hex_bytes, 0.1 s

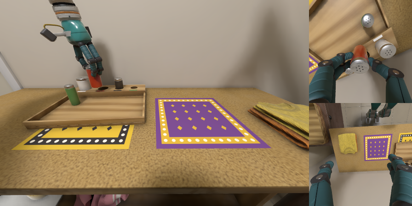R 284 -183 213, 0 100 0, -100 0 0, 126, tips 0 -75 146, 12 74 147, -12 74 147. L -232 78 393, 7 99 12, -83 -1 55, 32, tips 0 25 145, 12 -24 146, -12 -25 147. Base. Head 0 29. Camera 1043, 0 48 88, 100 0 0

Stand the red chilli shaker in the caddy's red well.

80080080080080080000080080080080080080080080080079D841820809802852DCA800800800800800800800800800800800800800800
